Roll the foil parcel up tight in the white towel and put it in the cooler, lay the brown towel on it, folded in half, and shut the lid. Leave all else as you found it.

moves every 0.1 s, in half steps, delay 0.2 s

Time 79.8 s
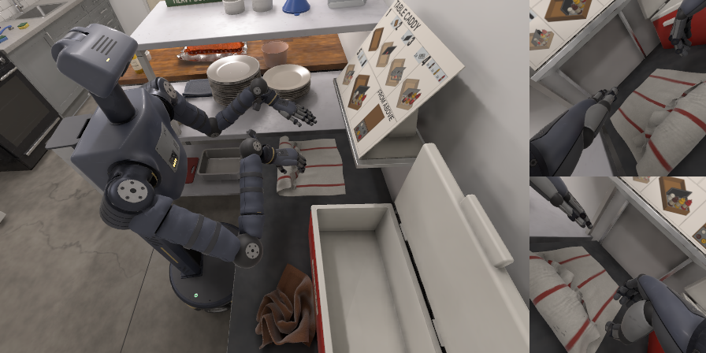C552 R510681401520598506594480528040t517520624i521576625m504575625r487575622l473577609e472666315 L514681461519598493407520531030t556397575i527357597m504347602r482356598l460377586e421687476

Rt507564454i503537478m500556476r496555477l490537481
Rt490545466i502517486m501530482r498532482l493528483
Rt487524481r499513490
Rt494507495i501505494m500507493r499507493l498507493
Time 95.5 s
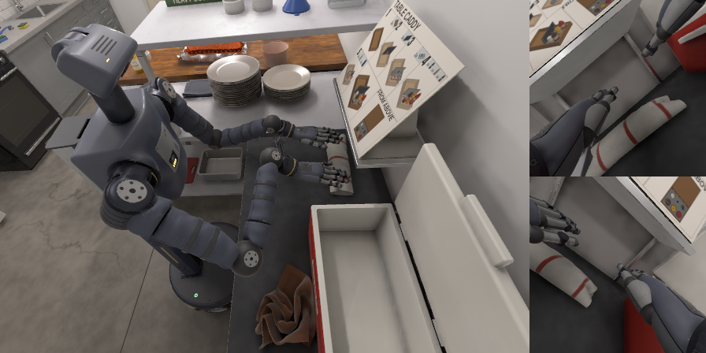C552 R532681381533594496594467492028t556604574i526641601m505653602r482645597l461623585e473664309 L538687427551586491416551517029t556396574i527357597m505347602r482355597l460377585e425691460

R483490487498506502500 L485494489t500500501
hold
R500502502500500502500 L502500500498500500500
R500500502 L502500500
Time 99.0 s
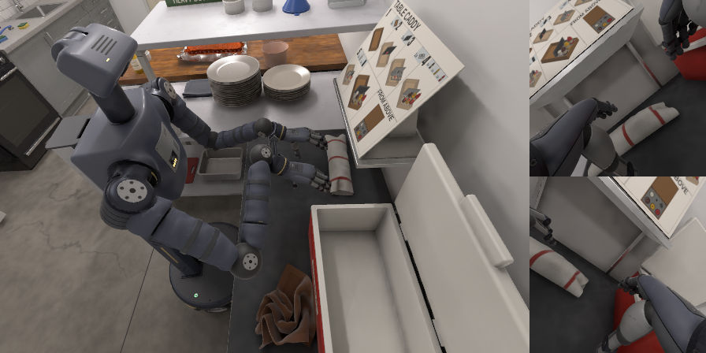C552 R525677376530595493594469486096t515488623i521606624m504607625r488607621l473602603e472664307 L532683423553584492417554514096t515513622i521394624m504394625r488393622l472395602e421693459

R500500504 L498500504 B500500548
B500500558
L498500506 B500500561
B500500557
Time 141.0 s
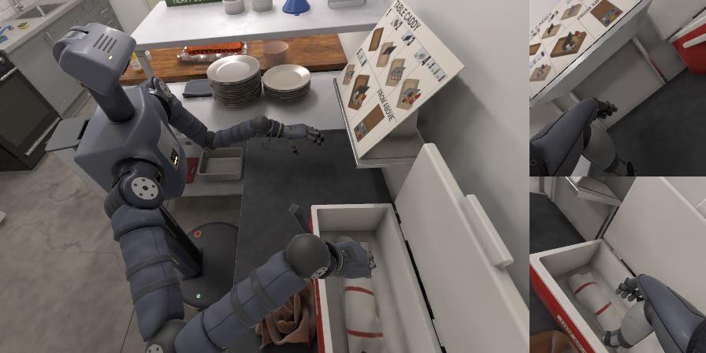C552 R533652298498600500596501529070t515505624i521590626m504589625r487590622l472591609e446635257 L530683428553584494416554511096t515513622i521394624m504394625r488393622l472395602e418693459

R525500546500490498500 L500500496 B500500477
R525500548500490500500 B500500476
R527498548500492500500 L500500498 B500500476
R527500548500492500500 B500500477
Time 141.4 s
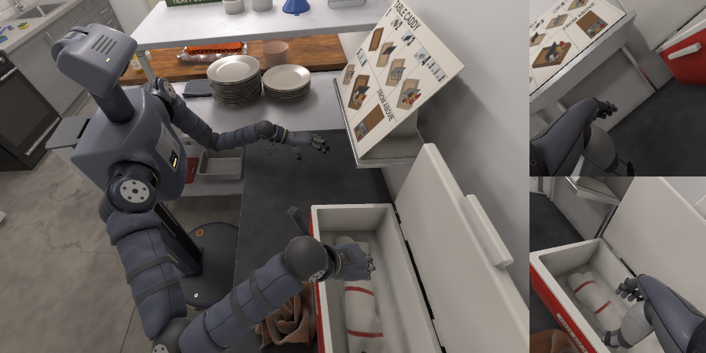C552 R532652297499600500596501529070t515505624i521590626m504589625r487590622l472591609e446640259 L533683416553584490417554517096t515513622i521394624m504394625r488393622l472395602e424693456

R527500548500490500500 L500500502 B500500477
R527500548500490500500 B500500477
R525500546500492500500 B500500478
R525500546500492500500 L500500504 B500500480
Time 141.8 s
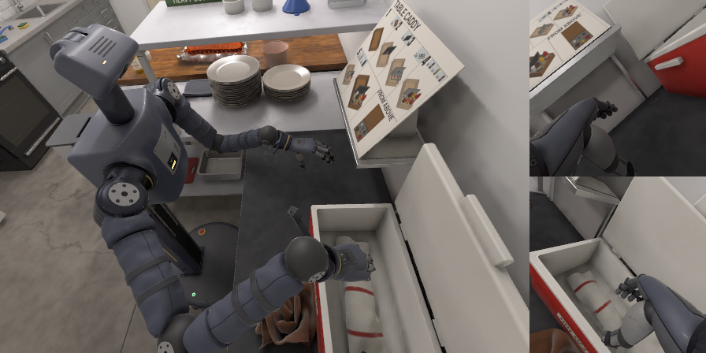C552 R532652297499600500596501529070t515505624i521590626m504589625r487590622l472591609e447642261 L536683405552584487419553523096t515513622i521394624m504394625r488393622l472395602e429693453

R525498546500492498500 L500500506 B500500481
R524498543500492498500 L498500506 B500500482
R522500539500492500500 L498500506 B500500483
R520500537500492500500 L500500506500498500500 B500500485
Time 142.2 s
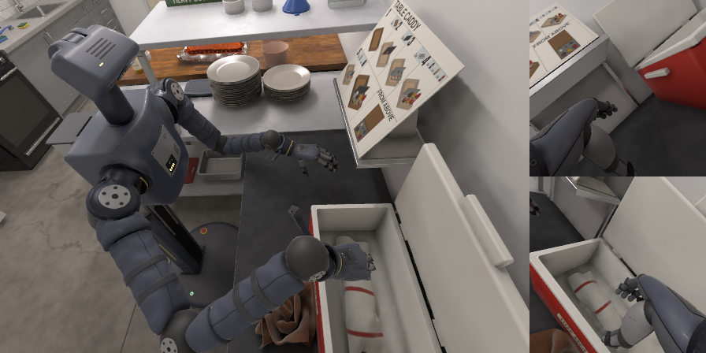C552 R533652298499600500596501529070t515505624i521590626m504589625r487590622l472591609e447643263 L537684396551584483420553528096t515513622i521394624m504394625r488393622l472395602e433693450

R520498533500494500500 L500500506 B500500487
R518500531500494500500 L500500508500498500500 B500500489
R514500529500494500500 L499498510 B500500490
R513500525500496500500 L499498510500498500500 B500500492
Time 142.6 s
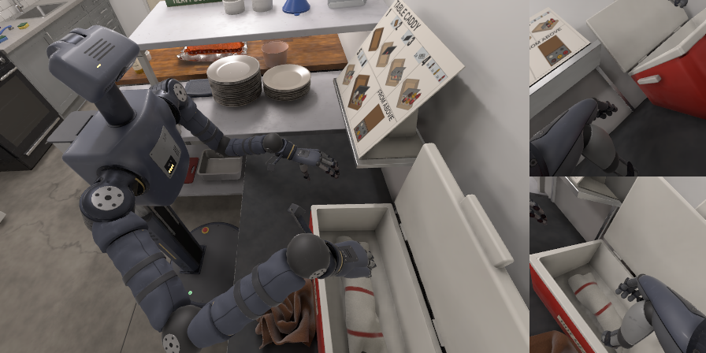C552 R533652299498600500596501530070t515505624i521590626m504589625r487590622l472591609e448643265 L537684390550584481422554531096t515513622i521394624m504394625r488393622l472395602e436693448

R511500519500496500500 L499500510 B500500495
R509500517 L499500510500498500500 B500500497
R507500514500498498500 L499500512
R505498510 L499500510500498500500
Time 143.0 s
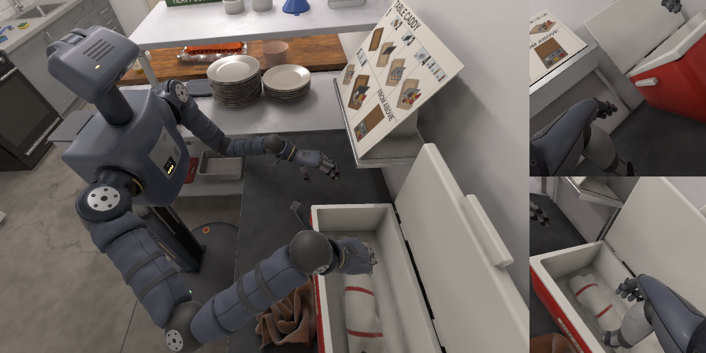C552 R534652300498600500595502531070t515505624i521590626m504589625r487590622l472591609e449643267 L537684389550585481422553532096t515513622i521394624m504394625r488393622l472395602e437693448

R504498506500498500500 L500498508
R502500504 L500498504
hold
hold
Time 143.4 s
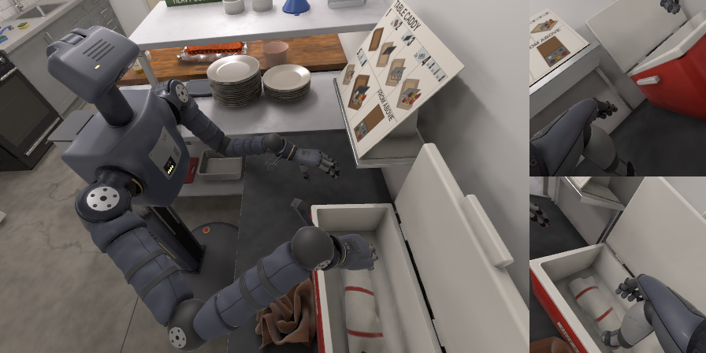C552 R535652302499600500595501532070t515505624i521590626m504589625r487590622l472591609e450643268 L537683390550585481422553532096t515513622i521394624m504394625r488393622l472395602e437693449

hold
hold
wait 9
R490500501500494500500
R478500501500488500500t500499500m500501500r500501500
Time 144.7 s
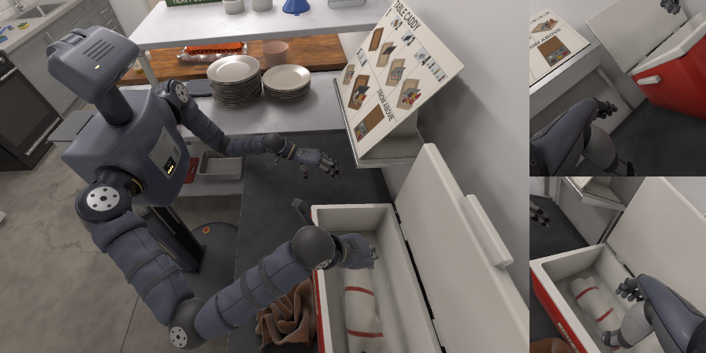C552 R535652303499600500595501532070t515505624i521590626m504589625r487590622l472591609e450643268 L537683390550585481422553532096t515513622i521394624m504394625r488393622l472395602e437693449

R462502502500478500500
R450504501500470500500t500498500i500501500m500502500l500502499
R442504503500466500500r500501500
R438504503500466498500t500498500i500502500r500501500l500503499
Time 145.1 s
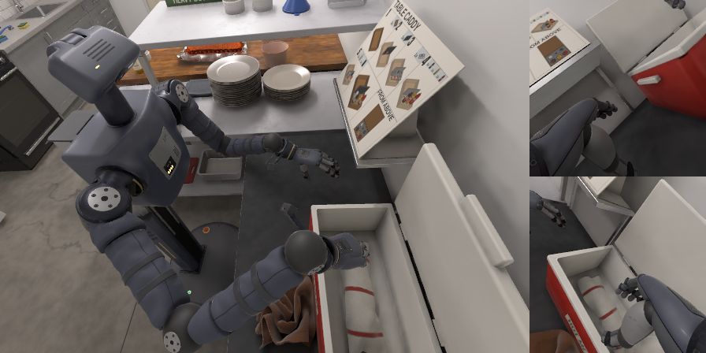C552 R529653303499600500590501544071t515504624i521590626m504590625r487591622l473591609e447644266 L537683390550585481422553532096t515513622i521394624m504394625r488393622l472395602e437693449

R438504503500464500500
R438504503500464500500m500501500r500501500
R440506505502464500500
R446510505502464500500i500502500m499500500
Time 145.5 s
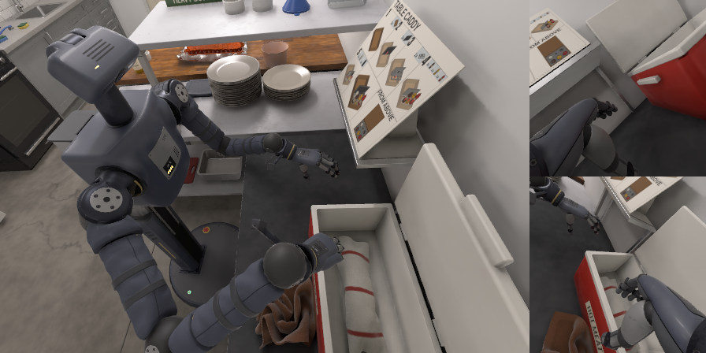C552 R516653303500600499575500566074t515502624i521592626m504591625r487592622l473593608e439646260 L537683390550585481422553532096t515513622i521394624m504394625r488393622l472395602e437693449

R458518506500464502500i500500499
R468526506500464502500t500501500i500498500m500499500r500499500l500499501
R476534507500464502500t501505500i500499500
R482538507500464500500t500502500i500498500m500498500r500498500l500498501
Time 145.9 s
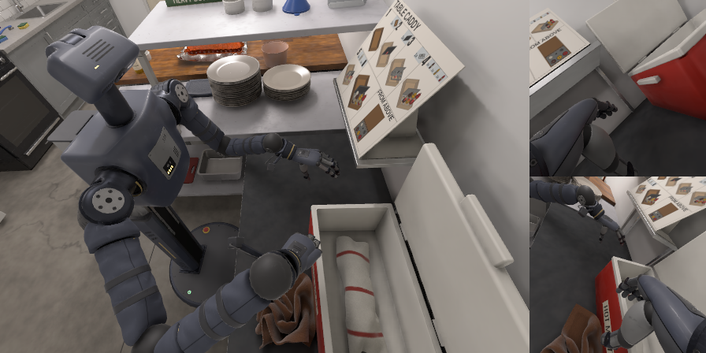C552 R505656304500600500554500584075t515502624i521592625m504592625r487592622l473594608e432647257 L537683390550585481422553532096t515513622i521394624m504394625r488393622l472395602e437693449

R485542509500464500500t500504500i500497500
R488548507500466500500t500499500i500498500
R496566504502470500500
R504582502502474500500
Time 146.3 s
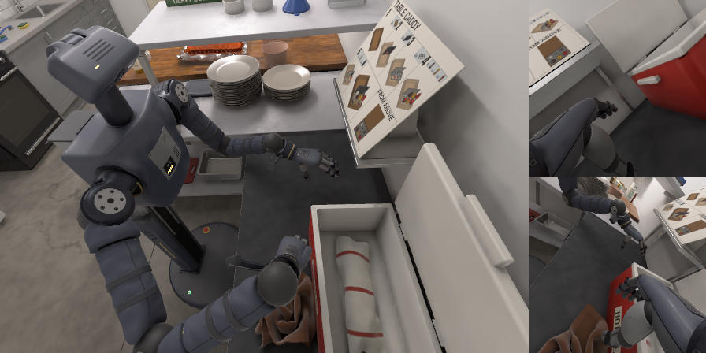C552 R501665305501600500529500596069t515506624i521589625m504590625r487590622l473592608e431651257 L537683390550585481422553532096t515513622i521394624m504394625r488393622l472395602e437693449

R510590501502478500500
R512588501502482500500
R510570501500486500500
R506544500500490500500
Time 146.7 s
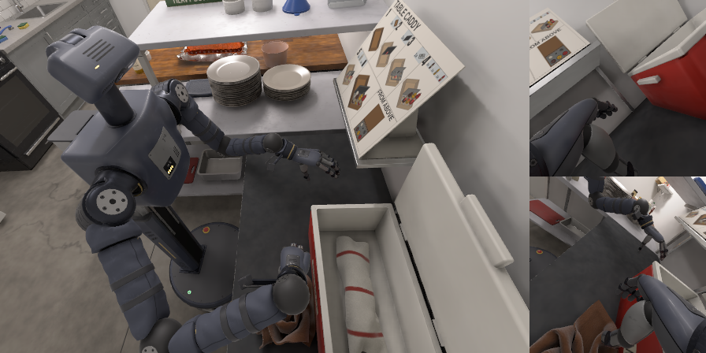C552 R502683306500600502511498599070t515504624i521589626m504590625r487590622l473591608e431656261 L537683390550585481422553532096t515513622i521394624m504394625r488393622l472395602e437693449

R502520500
hold
hold
hold
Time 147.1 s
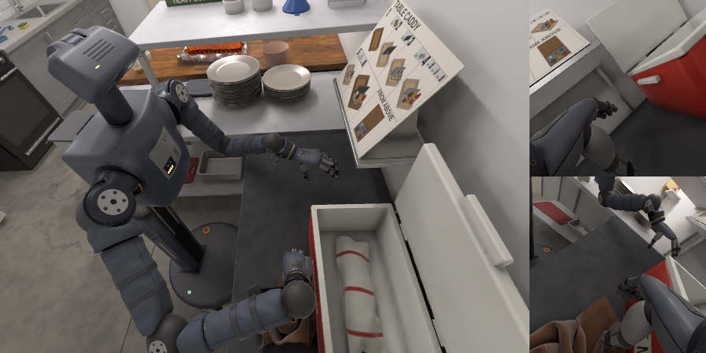C552 R503692306500600502505498600070t515504624i521589626m504590625r487590622l473591608e431660263 L537683390550585481422553532096t515513622i521394624m504394625r488393622l472395602e437693449

hold
hold
R502500498
hold
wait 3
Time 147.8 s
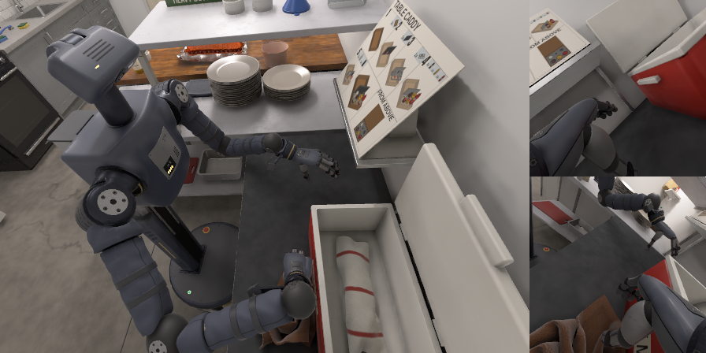C552 R504692306500600502505498600070t515504624i521589626m504590625r487590622l473591608e432660263 L537683390550585481422553532096t515513622i521394624m504394625r488393622l472395602e437693449

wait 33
R498512502
R498528504
R498544506
R498554506
R498552504
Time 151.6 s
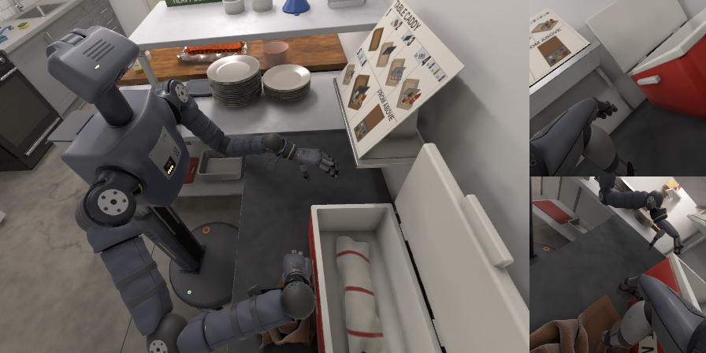C552 R503696306500600502505498600070t515504624i521589626m504590625r487590622l473591608e431661264 L537683390550585481422553532096t515513622i521394624m504394625r488393622l472395602e437693449

R498544502
R498530500
R498522500
R500514500
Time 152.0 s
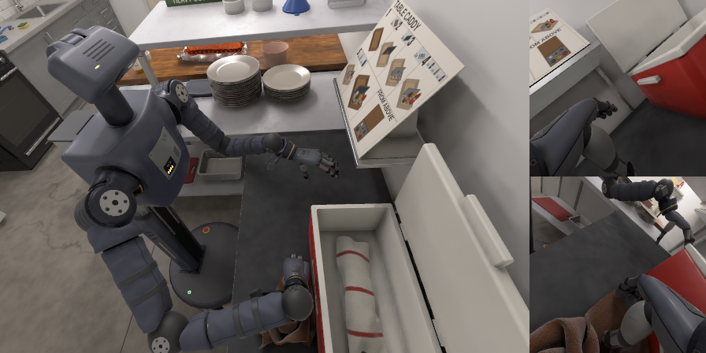C552 R503706307500600502505498600070t515504624i521589626m504590625r487590622l473591608e429664266 L537683390550585481422553532096t515513622i521394624m504394625r488393622l472395602e437693449

hold
R500506500
R500506500500500500500m501500500
hold
Ri500501500
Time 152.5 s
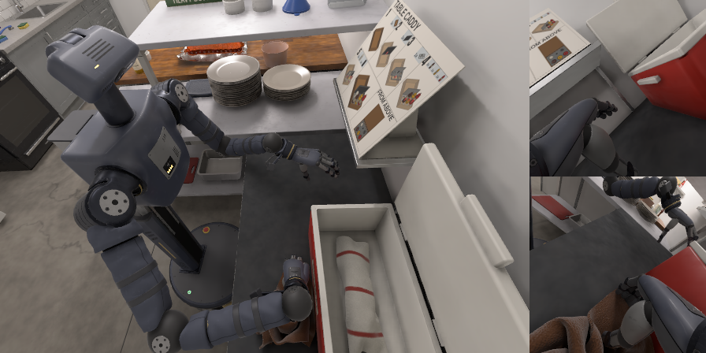C552 R503708307500600502505498600070t515504624i521589626m504589625r487590622l473591608e429665266 L537683391550584481422553532096t515513622i521394624m504394625r488393622l472395602e437693449

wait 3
Rt500501500
hold
Rt500502500i500500499m500498500r500499500l500499501
Rt500506500i500496500m500495500r500495500l500495501
Ri500495500l500494501
Ri500494500m500495500r500495500
Rt500503500i500499500m500499500r500495500l500497500
Rt500512500i500495500m500497500l500498500
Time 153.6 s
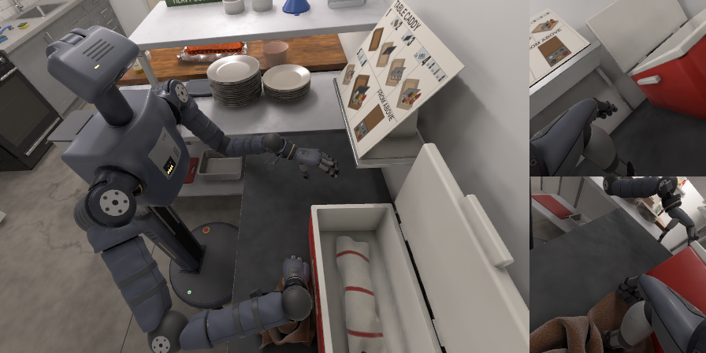C552 R503708307500600501505499600068t515504624i521587625m504587625r487586622l473587609e429665266 L537683391550584481422553532096t515513622i521394624m504394625r488393622l472395602e437693449

Rt501521499i500491500m500495500r500496500l500498500
Rt501526498i500488499m500493499
Rt502524497i500489499m500492499r500497500l499497500
Rt502521497i500489499m500491499r500494500l499494500
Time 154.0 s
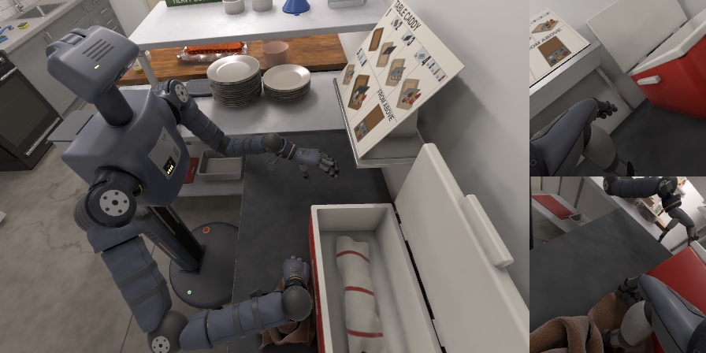C552 R503708307500600501505499600060t515509624i521583625m504586625r488582622l473583610e429665266 L537683391550584481422553532096t515513622i521394624m504394625r488393622l472395602e437693449

Rt501515497i500490499m500491500r500492500l500491500
R500504500t500508498m500492499r500491500l500492500
Rt500501500m500494500r500492500l500492500
Rt499496502i500497500m500495500r500493500l500494500
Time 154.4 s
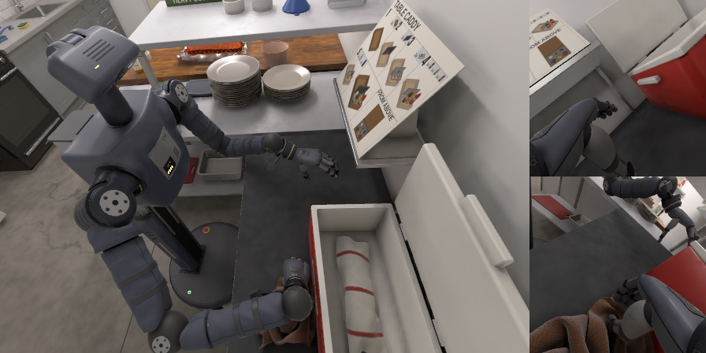C552 R503708307500600502505498600026t516532622i521571625m504576624r488576622l472577610e429665266 L537683391550585481422553532096t515513622i521394624m504394625r488393622l472395602e437693449

Rt499493503i500499501m500497501
Rt499493502r500497500l500497500
Rm500497500r500497500l500497500
Rm500497500r500497500l500497500
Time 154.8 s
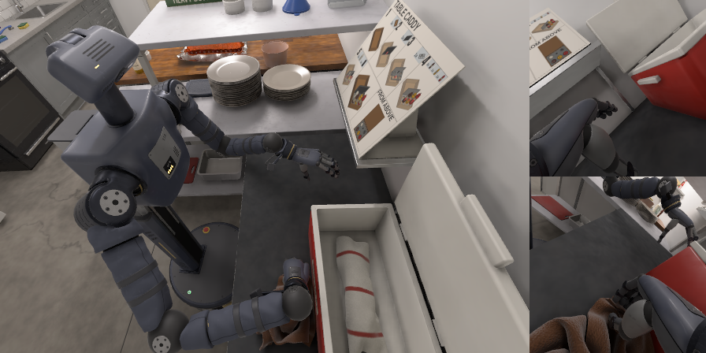C552 R503708307500600502505498600022t516532623i521567625m504572625r488566622l473569610e429666266 L537683391550584481422553531096t515513622i521394624m504394625r488393622l472395602e437693449

hold
Rt500495501
hold
hold
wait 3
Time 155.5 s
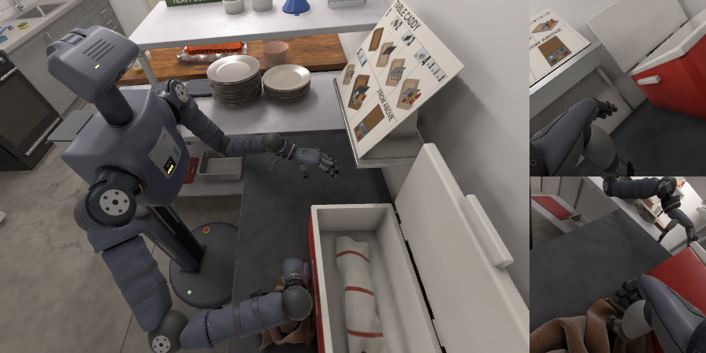C552 R503708307500600502505498600025t515529623i521567625m504571625r488563622l473566610e429666266 L537683391550584481422553532096t515513622i521394624m504394625r488393622l472395602e437693449

hold
hold
hold
hold
Rt500496501
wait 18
R500500496
R500496496t500501500i500498499m500496499
Rt501509498i500494499m500495499l500499500
Rt501517495i499490497m500494498
Rt501517495i499491498m500495499r500499500
Rt501513496i500493498m500495499r500498500l500498500
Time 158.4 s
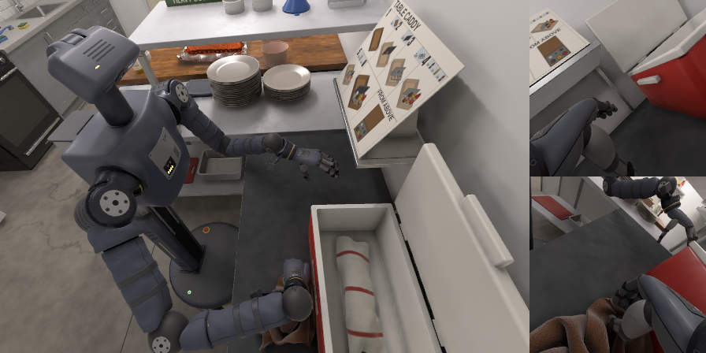C552 R503708307500600502505498600018t516532623i521564624m504567625r488563622l473565610e429665266 L537683390550585481422553532096t515513622i521394624m504394625r488393622l472395602e437693449

Ri500494499
Rt501510497i500493498m500495499r500497500l500497500
Ri500492498
R498498500t501511496i500492498m500495499r500497500l500497500 L500500502t500499501i500501500m500501500r500501500l500501501
R498488500i500491498m500495499 L496496508496498504500
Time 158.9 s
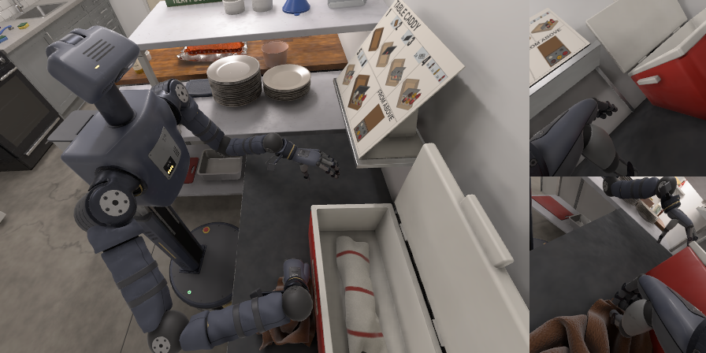C552 R503708307500600502505498600008t516539621i521561624m504563624r488561622l473562610e429665266 L537683390550585481422553532096t515513622i521394624m504394625r488393622l472395602e437693449

R496476498t501512496m500495499r500498500 L491492516490496505500t500495501i500504501m500505500r500504500l500503502
R492456498502502500500i499491497m500495498r500498500l500498500 L484486527481496511500t500496501i500503501
R488438497504504498500t501513495i499490497m500494498 L480482539475494515500t500493501i500506501m500504500r500503500l500503502
R488426501506506498500t501514495r500498500 L477478547473492519500t499495501i500504501m500501500r500504500l500503502
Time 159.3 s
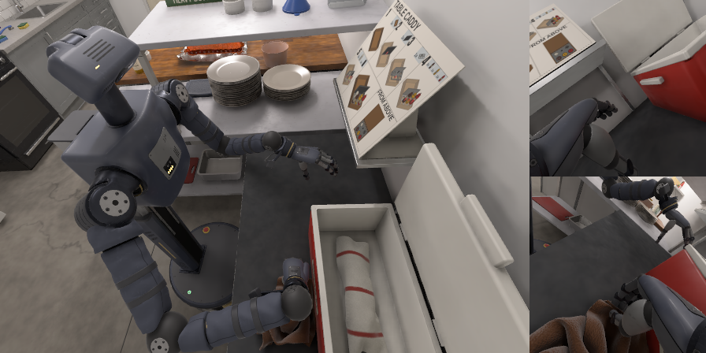C552 R502704307500600502505498600007t517539622i521560625m504562625r488558622l473560610e429664265 L536682393548585477419553527096t516510624i521397625m504396625r488396622l472398603e436693450

R490422507506506500500l500499500 L477478549471490520500t500490502i500506501m500502501r500507500l501505503
R493414516510510499500t501514495m501494498 L477480547469490520500t500495500i500504500m500506500r500505500l501503502
R494408528512514499500i499489496r500498500l500498500 L477480547469490518500m500507500r500505500l500504502
R496404534514516499500e503480488 L475478549471492518500i500502499m500504500r500505500
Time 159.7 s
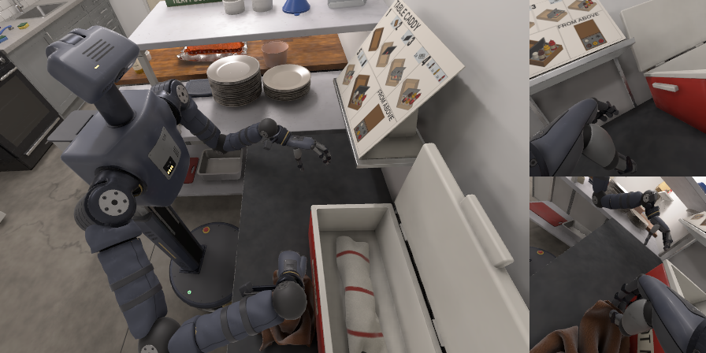C552 R500687308501600506510494599006t516539622i521560625m503561625r487556622l473558610e427661262 L530677402539584462412546511086t515502625i521403626m504399625r488402622l472403606e432694454

R498402540516516497500t501514494 L475478549471492518500t499497500i500504500m500505500l500504502
R502404544516518497500m500494498 L475480547471490520500t499495500i500505500m500505500r500505500l500504502
R507410548516518495500 L477480547471490520500t500491500i500505500m500509500r500505500l500504502
R515416555516516495500t502514495 L477480547471492518500t500496500i500504500m500505500r500505500l500504501
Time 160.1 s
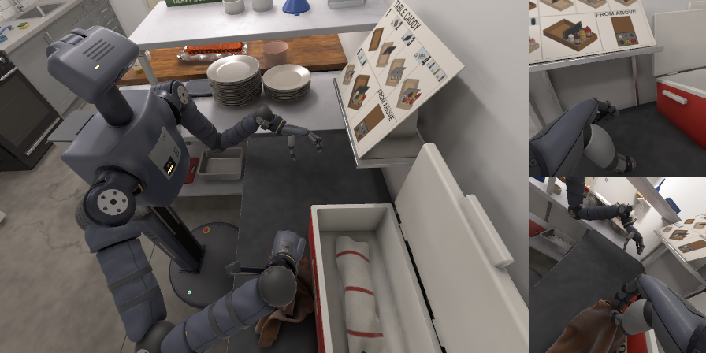C552 R499666316504598517521483596005t515540622i520560625m504560625r487555622l473557610e428656259 L524673411531578445406534495077t515499625i521408625m504406625r488408622l472407608e428694457

R525420561516518495500 L475480547469492518500t500493500i500508500m500508500r500505500l500505501
R530422566514518493500i500488496 L475480547469490520500t500496500i500505500m500505500r500505500l500505500
R530424568514518493500 L475482547471490520500t500493500i500508500m500505500r500505500l500505500
R530426568516518493500t503514494r500499499l500499500 L478484543473492517500t500497500m500505500r500505500l500504500
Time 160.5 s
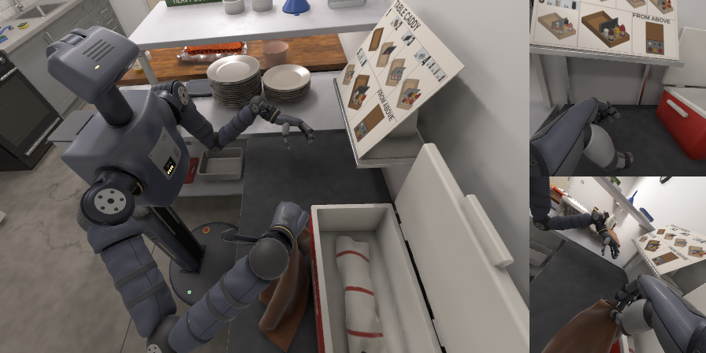C552 R503648329511596527533471590004t514540622i520560625m504560625r487555622l473556610e435654262 L518668421525566430403518482061t515491625i521415626m504415625r488414622l472413609e424694459

R532428568516518493500i499488496m500494498 L482486535477494513500t500497500i500505500m500505500r500505500l500504500
R532428568515518491500 L487490523485496509500t500497500i500504500m500505500r500505500l500504500
R532428570515518491500 L493494512492498506500t500496500
R532430572515520491500t503515495i500488496r500499500 L498498504t500499500i500501500m500501500
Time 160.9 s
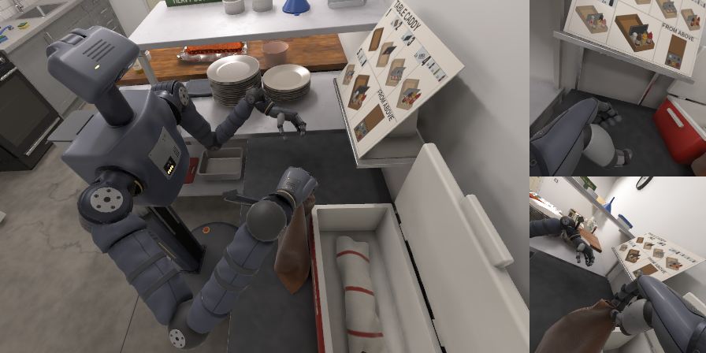C552 R510631344520591536543459580004t514541622i521560625m504559625r487554621l473556610e446651269 L514664429523554419403503475051t515487625i521421625m504421625r488420622l472419609e421695460

R532434574515520489500 Lt500493499i500504499m500502499
R532434576515520489500i500487496m501494498 Lt500498500i500501500m500501500
R530436574513520489500t503515494m501493497r500499500l499499500 Lt500495500i500503500m500502500
R528446566511518489500i499486495l499498500 Lt500502500i500498500m500499500
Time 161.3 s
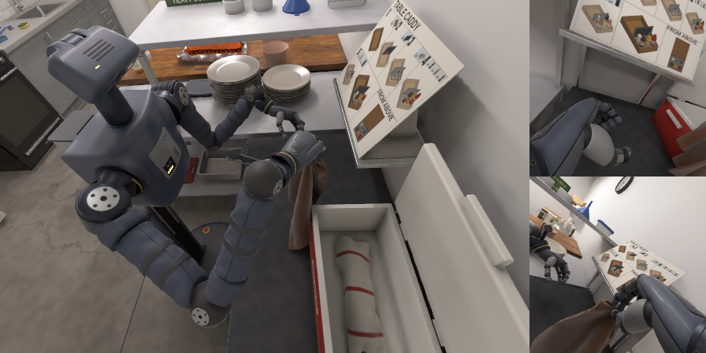C552 R517616361532585542551448569002t514542622i522560626m504558625r487553621l473556610e458646278 L513663430522553418403500474043t515482624i521425625m504424625r488423622l472421609e421695461

R525456557511516491500i498486495r500499500 Lm500499500
R517466545508512492500 L500498500i500498500
R512478533506508494500 Lt500501500
R509486521504504494500
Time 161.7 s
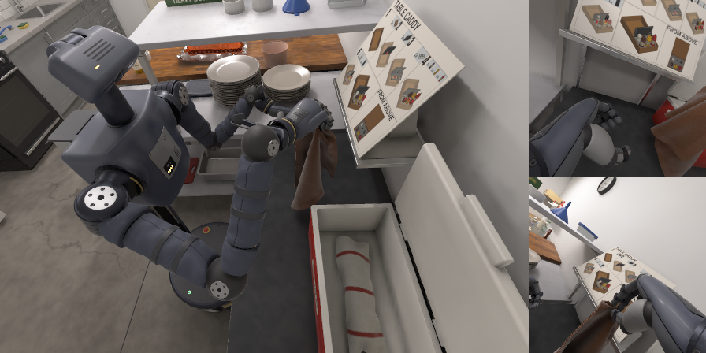C552 R523605375542579544555439557002t514542622i522559626m504558625r487552621l472554610e467641290 L513663430522553418403500474044t515482624i521424625m504424625r488423622l472421609e421695461

R505494512502502496500t504515494
R502496506
Rr500499500
R500500500
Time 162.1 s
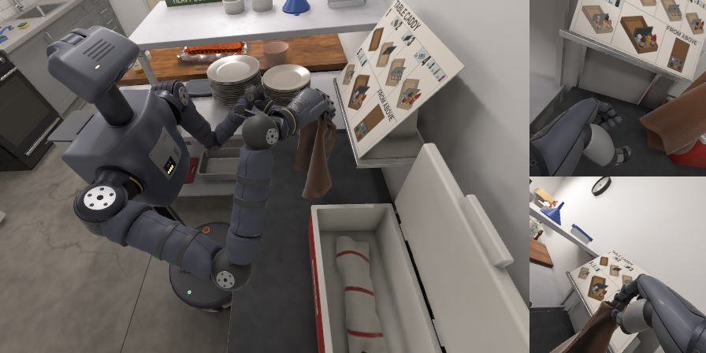C552 R525602379546577544555436554002t513542622i521559626m504558625r487552621l472554610e469640294 L513663430522553418403500474044t515483624i521424625m504424625r488423622l472421609e421695461

hold
hold
hold
hold
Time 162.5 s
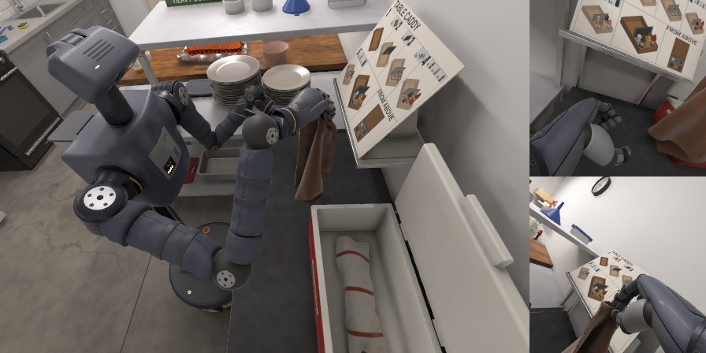C552 R525602379546577544555436554002t513542622i521559626m504558625r487551621l472554610e469639295 L513663430522553418403500474044t515483624i521424625m504424625r488423622l472421609e421695461

hold
hold
hold
hold
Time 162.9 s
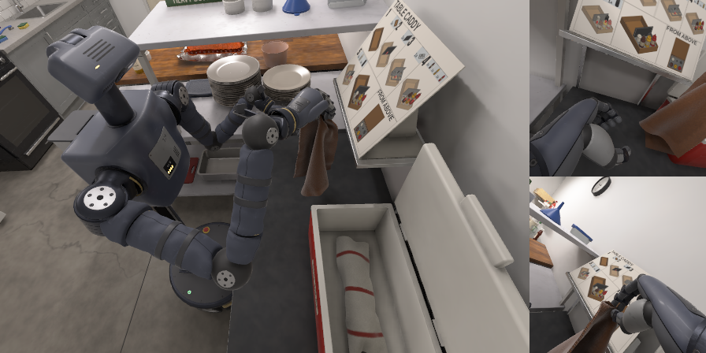C552 R525602379546577544555436554002t513542622i521559626m504558625r487551621l472554610e469639295 L513663430522553418403500474044t515483624i521424625m504424625r488423622l472421609e421695461

hold
hold
hold
hold
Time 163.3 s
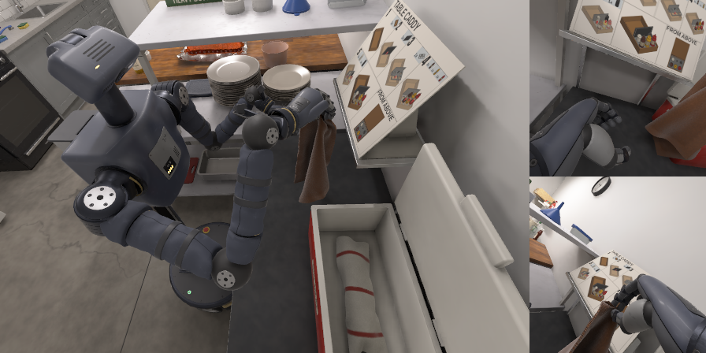C552 R525602379546577544555436554002t513542622i521559626m504558625r487551621l472554610e469640295 L513663430522553418403500474044t515483624i521424625m504424625r488423622l472421609e421695461

hold
hold
hold
hold
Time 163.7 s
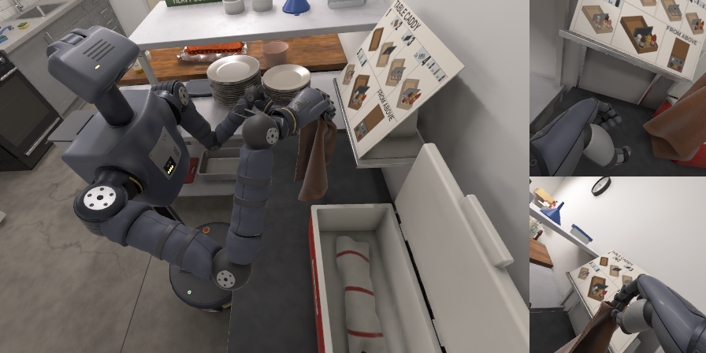C552 R525602379546577544555436554002t513542622i521559626m504558625r487551621l472554610e469640295 L513663430522553418403500474044t515483624i521424625m504424625r488423622l472421609e421695461

hold
hold
hold
hold
